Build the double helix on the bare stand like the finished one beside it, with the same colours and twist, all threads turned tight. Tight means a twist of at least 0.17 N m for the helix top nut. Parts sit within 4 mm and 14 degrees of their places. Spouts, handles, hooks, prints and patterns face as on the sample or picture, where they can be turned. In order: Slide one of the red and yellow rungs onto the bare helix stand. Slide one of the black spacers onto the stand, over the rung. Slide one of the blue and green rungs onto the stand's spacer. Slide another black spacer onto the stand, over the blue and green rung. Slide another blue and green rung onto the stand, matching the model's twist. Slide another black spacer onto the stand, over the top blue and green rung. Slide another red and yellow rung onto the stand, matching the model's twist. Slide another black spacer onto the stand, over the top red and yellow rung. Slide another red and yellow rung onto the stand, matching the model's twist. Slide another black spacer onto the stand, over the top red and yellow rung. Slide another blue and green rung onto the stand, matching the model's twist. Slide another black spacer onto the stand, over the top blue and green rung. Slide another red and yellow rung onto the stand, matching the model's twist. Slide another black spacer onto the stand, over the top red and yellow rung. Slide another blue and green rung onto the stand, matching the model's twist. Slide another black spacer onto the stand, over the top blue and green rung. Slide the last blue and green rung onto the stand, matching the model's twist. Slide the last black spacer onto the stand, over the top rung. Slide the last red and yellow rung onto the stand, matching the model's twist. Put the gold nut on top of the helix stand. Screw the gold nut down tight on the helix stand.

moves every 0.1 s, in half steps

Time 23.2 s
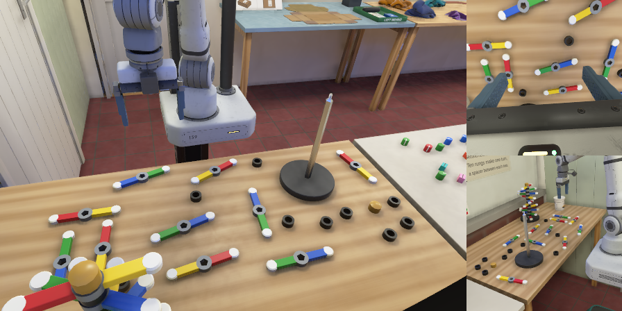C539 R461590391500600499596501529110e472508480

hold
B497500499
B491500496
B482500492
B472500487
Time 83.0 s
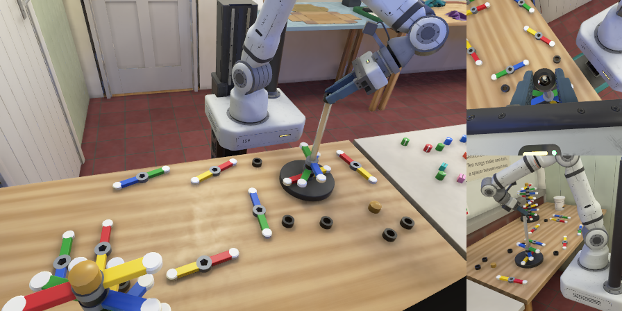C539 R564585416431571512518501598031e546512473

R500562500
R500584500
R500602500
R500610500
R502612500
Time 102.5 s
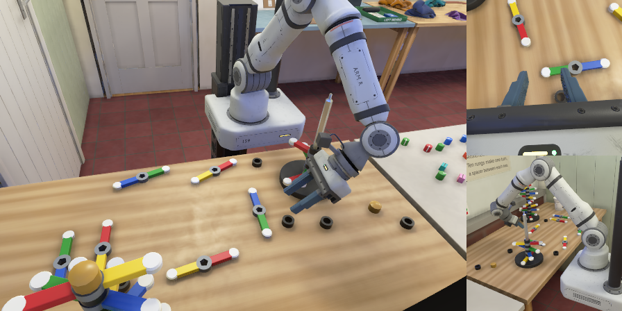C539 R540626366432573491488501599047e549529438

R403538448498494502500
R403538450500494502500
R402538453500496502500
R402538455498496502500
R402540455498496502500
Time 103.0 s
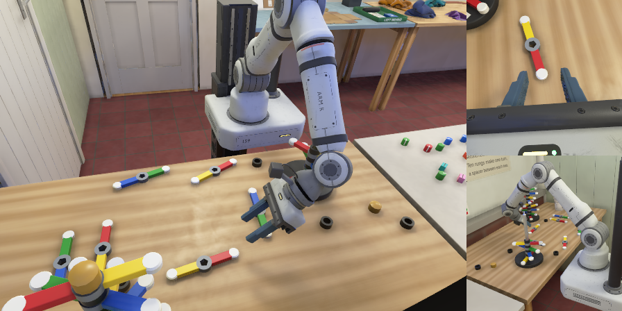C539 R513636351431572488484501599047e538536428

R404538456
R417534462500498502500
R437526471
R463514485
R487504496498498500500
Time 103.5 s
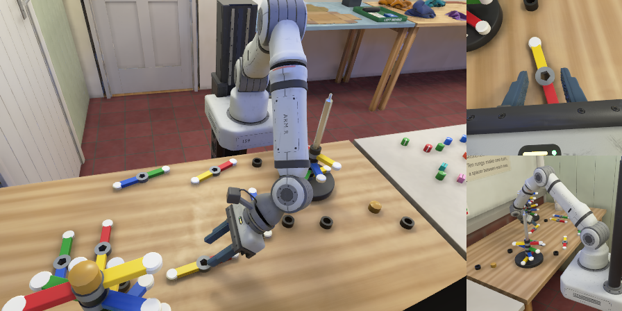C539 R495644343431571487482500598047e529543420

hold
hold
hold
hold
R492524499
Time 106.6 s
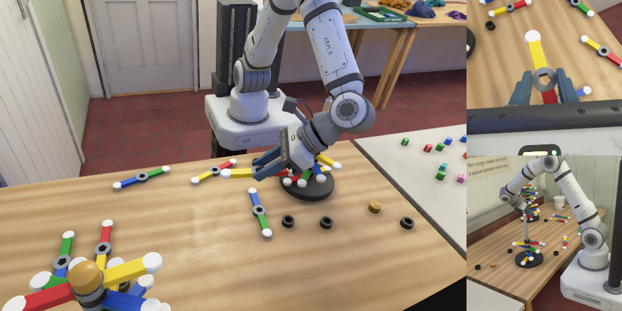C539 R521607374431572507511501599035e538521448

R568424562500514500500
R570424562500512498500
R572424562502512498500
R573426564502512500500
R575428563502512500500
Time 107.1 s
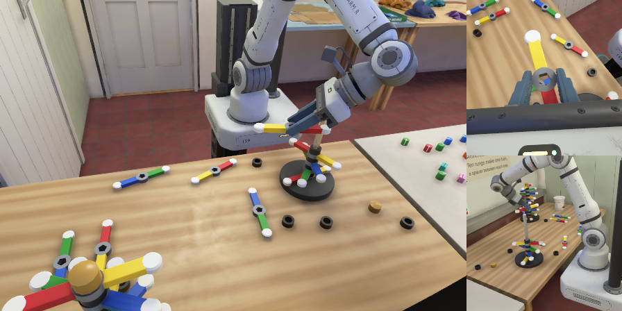C539 R539587391433572514521501598035e541515461

R575432565500512500500
R577438569500512500500
R580454575502514500500
R579470577502516502500
R566496571503514504500
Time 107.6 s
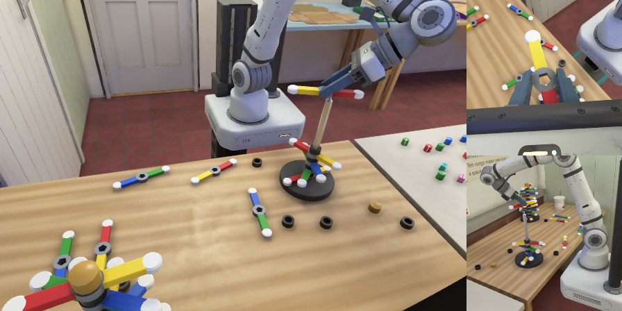C539 R559574409434572521532501595035e544513469

R549516557503512504500
R527518532
R510508511500504500500
hold
hold
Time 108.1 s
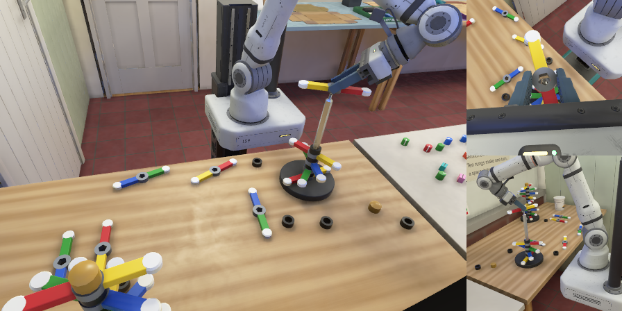C539 R566576417435571526537501593035e546513470

R496506501
R494512501
R494520501
R498526500
R500530500
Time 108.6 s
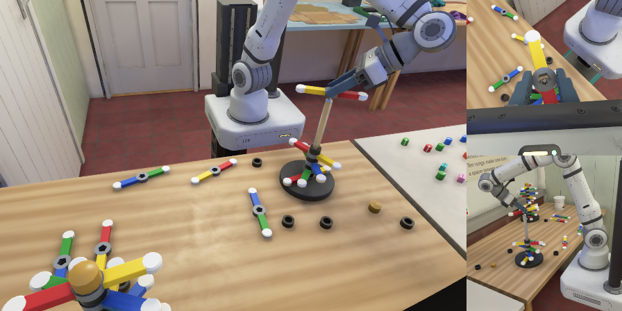C539 R565580417435571526537501593035e546513470

R500532500
R500544500
R500562500
R500586500
R500604500
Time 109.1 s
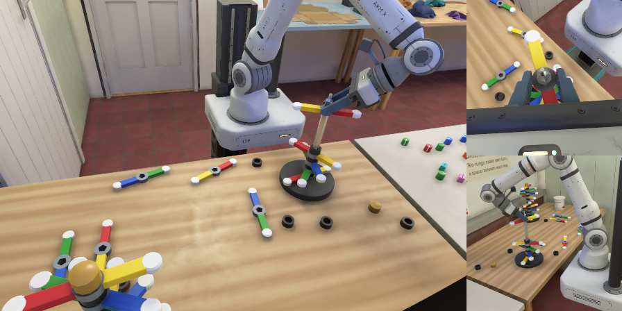C539 R565595417435571526537501593035e549515466

R500612500
R500610500
R500588500
R500560500
R500532500
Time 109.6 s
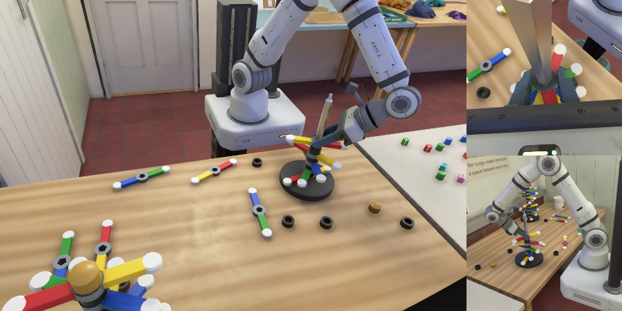C539 R565619416435571526537501593035e557521457

R500514500500500498510
R500504500500500500508
hold
R500498500500500500500
R500498500
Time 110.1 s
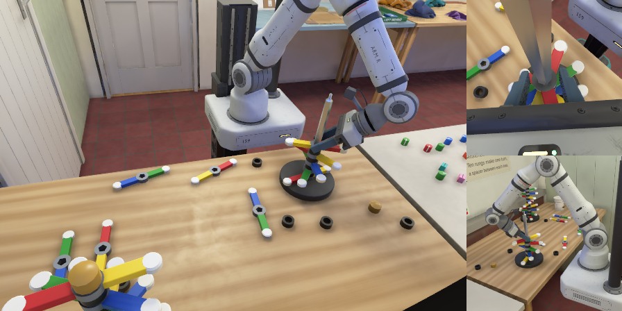C539 R565621416435571526537501593043e557521456

hold
hold
R519480493500500500504
R538460482500502500500
R552448458500508500500
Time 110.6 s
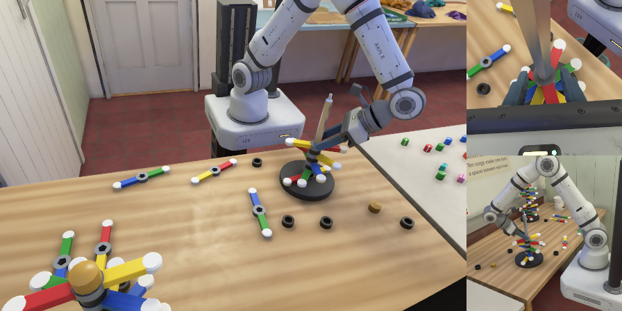C539 R569617415435571526538501593047e558522457

R553448435500516498500
R535468412500526498500
R513492399500532498500
R488518397497532496500
R469534404497530496500
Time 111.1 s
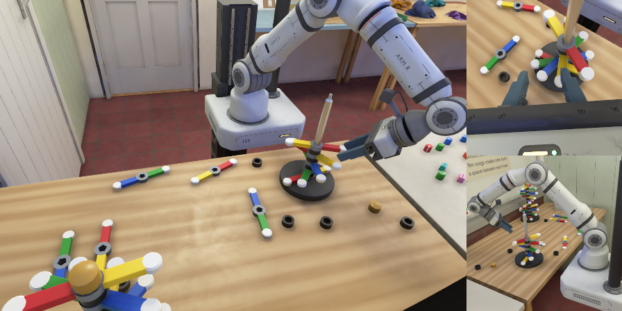C539 R575611393444573539557500582047e561533441

R449552421498528498500
R437566435498526498500
R432576452498526500500
R430578466500528502500
R431582474502530502500
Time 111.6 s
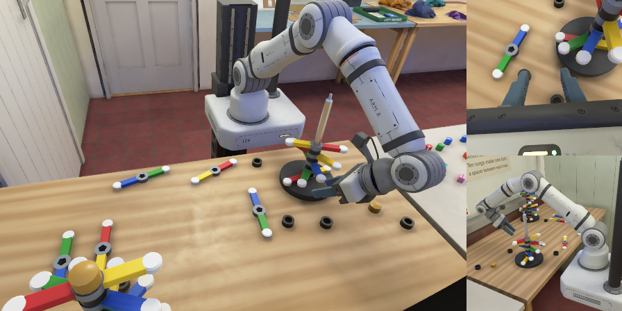C539 R562626378455574550574500567047e554545424

R432582478502530502500
R441572485503526504500
R456556491502520502500
R477532493
R490510498500504500500
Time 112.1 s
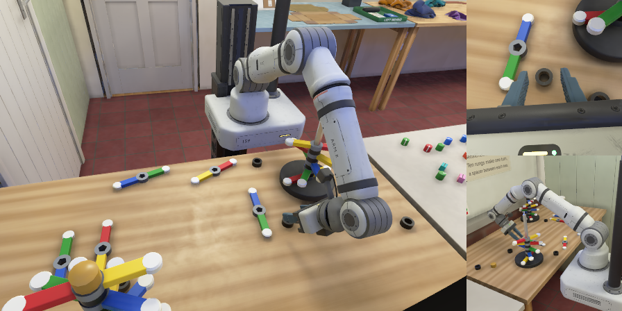C539 R547644373466572561587500548047e546556414

hold
hold
hold
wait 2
R502498502
hold
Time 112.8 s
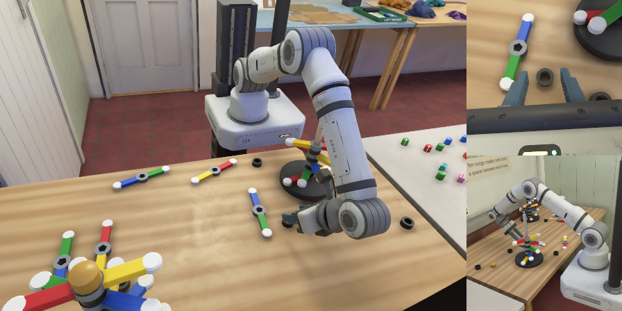C539 R547644373466572561588500548047e546556414

hold
hold
R495524507
R490546516
R490552516
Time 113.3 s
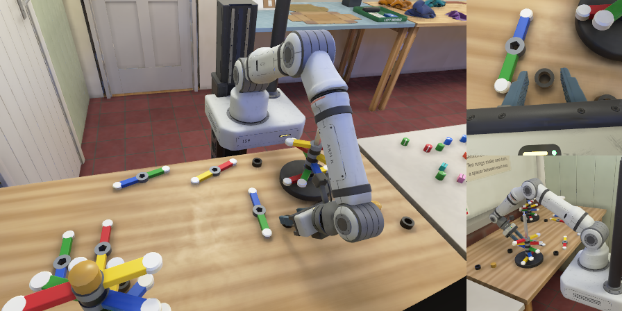C539 R546649374466571561588500548047e546557413

R494538513500500500482
R495524509
hold
R498502500
R500500500
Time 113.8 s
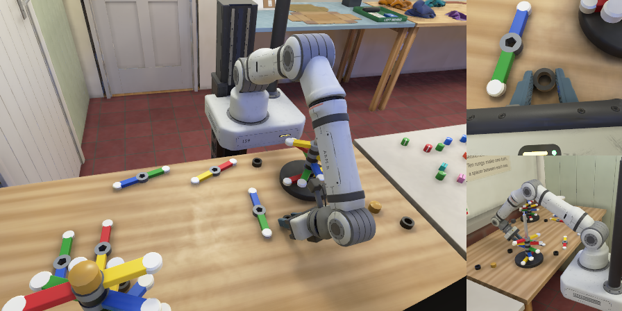C539 R545655376466571561588500548031e546558412

hold
hold
R500500500500500500496
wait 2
R500472502500500500505
R502442502498502500500
R509412505496510499500
R516398512495520497500
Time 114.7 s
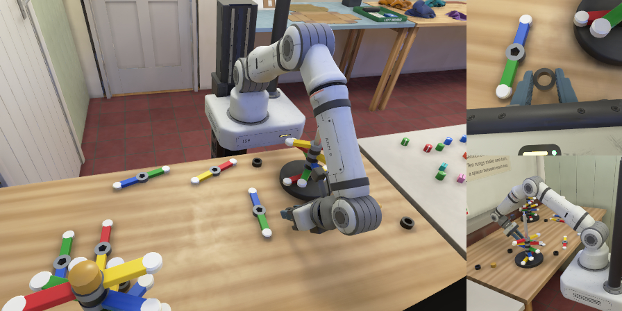C539 R546647376467572561588501547031e545552416

R523392519493526497500
R526392526493530497500
R529394532496532499500
R528396536498532498500
R527398540498530498500
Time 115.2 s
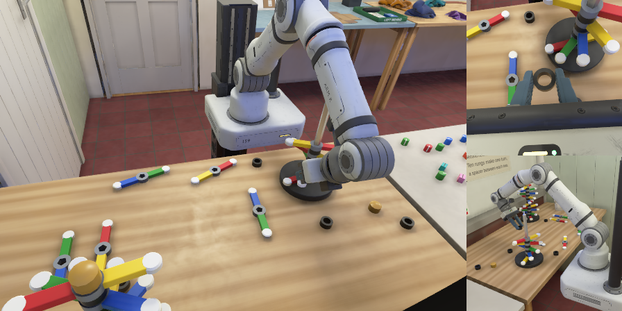C539 R552619383484576563597500524031e540535429

R525396545498530500500
R526398549500530500500
R526400551502528500500
R527404555502528500500
R528406560504528499500
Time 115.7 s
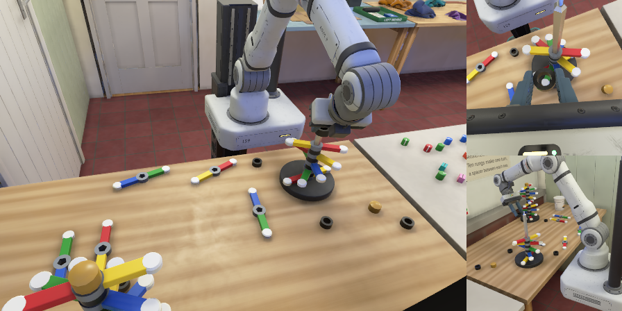C539 R559591396503577564600500495031e536522446

R529416570506530499500
R530428578508528497500
R526456577510522496500
R520482566512516496500
R512498539508510499500
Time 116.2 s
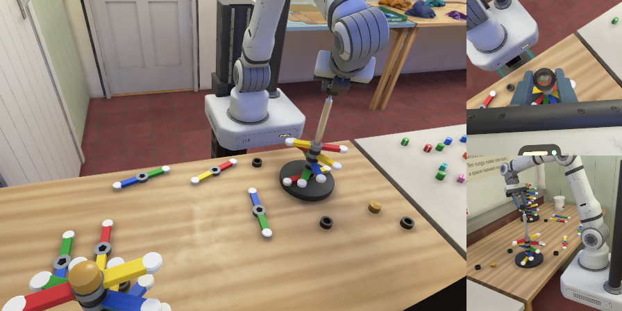C539 R566576415519572566596499473031e532513463

hold
hold
hold
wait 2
R498502500
hold
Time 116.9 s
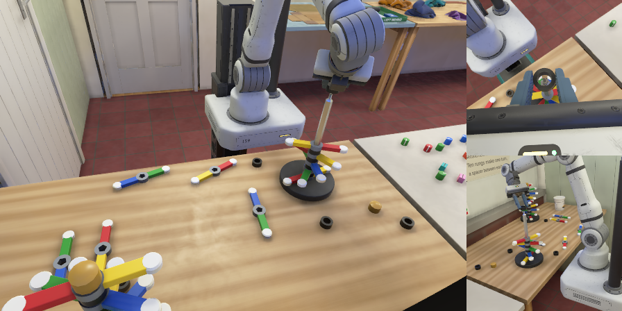C539 R567576417520572567596499472031e532512464

hold
hold
R500504502
R501512506
R499520506
R498526502
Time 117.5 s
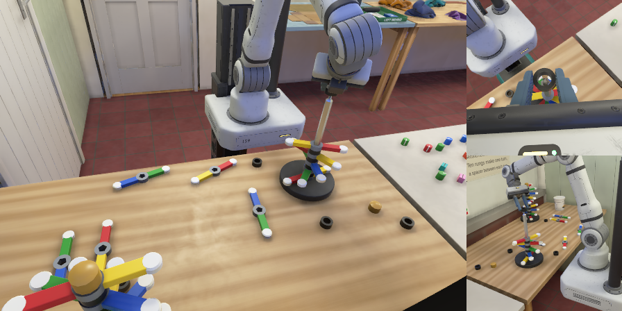C539 R567579418520572567596499472031e532512464

R500530500
R500532498
R500544500
R500562500
R500580500
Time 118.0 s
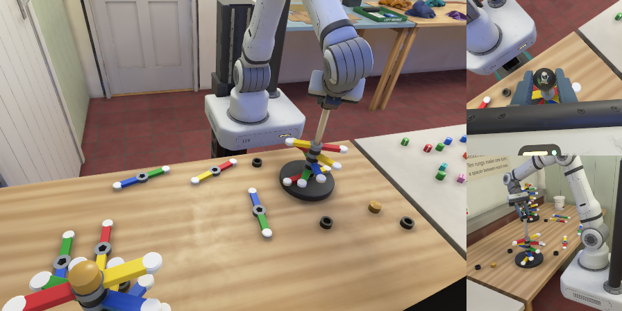C539 R567590418520571567596499472031e533514461

R500592500
R500598500
R500594498
R500576498
R500556500
